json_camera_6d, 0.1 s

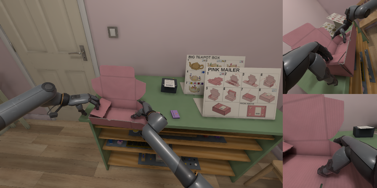R -31 105 727, -65 32 69, 28 -75 61, 78, tips 26 0 124, 28 95 124, 6 93 125, -16 88 121. L -272 87 659, 31 61 73, -83 55 -11, 60, tips 10 6 123, 25 -67 124, 6 -74 124, -15 -70 120. Base. Camera 1321, 0 -82 -57
{"right": {"position": [-0.031, 0.105, 0.727], "rotation": [-0.712, -0.582, -0.392, 0.276, -0.746, 0.606], "gripper": 0.078, "thumb": [0.026, 0.000, 0.124], "index": [0.028, 0.095, 0.124], "middle": [0.006, 0.093, 0.125], "ring": [-0.016, 0.088, 0.121]}, "left": {"position": [-0.272, 0.087, 0.659], "rotation": [0.462, 0.569, -0.681, -0.830, 0.548, -0.106], "gripper": 0.060, "thumb": [0.010, 0.006, 0.123], "index": [0.025, -0.067, 0.124], "middle": [0.006, -0.074, 0.124], "ring": [-0.015, -0.070, 0.120]}, "base": [0.000, 0.000, 0.000]}

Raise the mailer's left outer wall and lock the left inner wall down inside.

{"right": {"position": [-0.029, 0.112, 0.736], "rotation": [-0.727, -0.570, -0.383, 0.274, -0.752, 0.599], "gripper": 0.079, "thumb": [0.017, -0.002, 0.124], "index": [0.028, 0.093, 0.125], "middle": [0.006, 0.093, 0.125], "ring": [-0.016, 0.089, 0.121]}, "left": {"position": [-0.272, 0.095, 0.665], "rotation": [0.456, 0.557, -0.695, -0.836, 0.536, -0.118], "gripper": 0.065, "thumb": [0.009, 0.013, 0.121], "index": [0.025, -0.066, 0.124], "middle": [0.006, -0.073, 0.124], "ring": [-0.015, -0.071, 0.121]}, "base": [0.000, 0.000, 0.000]}
